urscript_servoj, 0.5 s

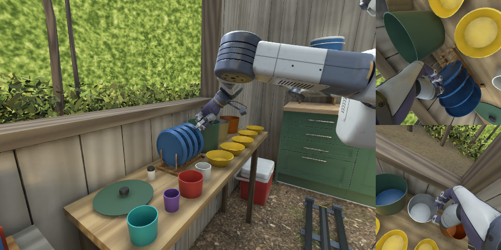R joints 77 52 -51 91 72 -80 37, 639 -280 285, 0 26 -97, 100 0 0, 20, tips 15 29 125, 24 65 126, 6 64 125, -10 40 67, -21 39 60. L joints 102 25 -109 99 57 -77 -4, 624 138 164, 43 74 -52, -48 68 56, 0, tips 15 -39 124, 23 -53 125, 6 -54 126, -10 -41 66, -21 -39 60. Torso joints 655. Base. Camera 226 785 362, 55 -80 -24, -82 -57 0
servoj([1.3478, 0.9116, -0.8883, 1.5816, 1.2592, -1.4024, 0.6424]) # right
rq_move(201) # right
set_thumb([0.015, 0.029, 0.125]) # right
set_index([0.024, 0.065, 0.126]) # right
set_middle([0.006, 0.064, 0.125]) # right
set_ring([-0.010, 0.040, 0.067]) # right
set_little([-0.021, 0.039, 0.060]) # right
servoj([1.7820, 0.4333, -1.9025, 1.7198, 0.9912, -1.3362, -0.0689]) # left
rq_move(255) # left
set_thumb([0.015, -0.039, 0.124]) # left
set_index([0.023, -0.053, 0.125]) # left
set_middle([0.006, -0.054, 0.126]) # left
set_ring([-0.010, -0.041, 0.066]) # left
set_little([-0.021, -0.039, 0.060]) # left
set_torso([0.655])
set_base([0.000, 0.000, 0.0000])

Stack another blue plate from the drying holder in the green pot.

servoj([1.3428, 0.9139, -0.8884, 1.5834, 1.2586, -1.3976, 0.6419]) # right
rq_move(202) # right
set_index([0.024, 0.064, 0.125]) # right
set_middle([0.006, 0.064, 0.126]) # right
set_ring([-0.010, 0.041, 0.066]) # right
set_little([-0.022, 0.039, 0.060]) # right
servoj([1.8992, 0.4229, -1.7795, 1.6569, 1.1654, -1.4277, -0.1018]) # left
set_thumb([0.017, -0.059, 0.117]) # left
set_index([0.021, -0.046, 0.122]) # left
set_middle([0.005, -0.041, 0.119]) # left
set_ring([-0.010, -0.041, 0.061]) # left
set_little([-0.021, -0.040, 0.054]) # left
set_torso([0.657])
set_base([0.000, 0.000, -0.0001])
